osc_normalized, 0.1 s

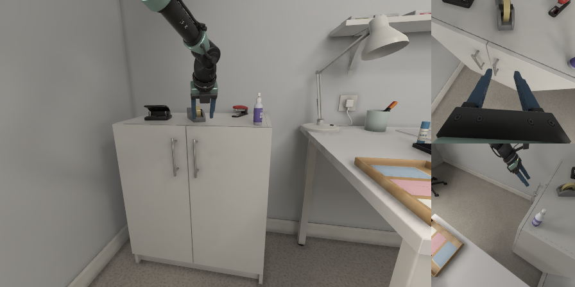R 328 31 859, 62 22 -75, 34 -94 1, 50. Camera -371 -158 956, 94 19 -27, 20 -98 -1

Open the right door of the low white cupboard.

[0.006, 0.008, -0.002, 0.000, -0.005, 0.001, -0.17]
